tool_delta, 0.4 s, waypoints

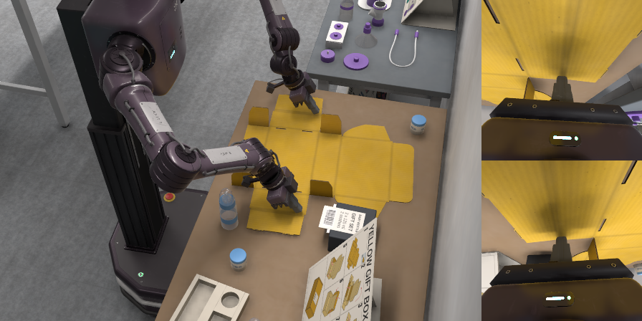R 82 1428 1090, 49 87 -10, 20 0 98, 0. L 164 1429 1494, 49 87 -10, 20 0 98, 0. Base. Camera 1456, -4 74 67, 100 6 0

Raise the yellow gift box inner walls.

R499474481497526502540 L497525482504526499540 B500500500
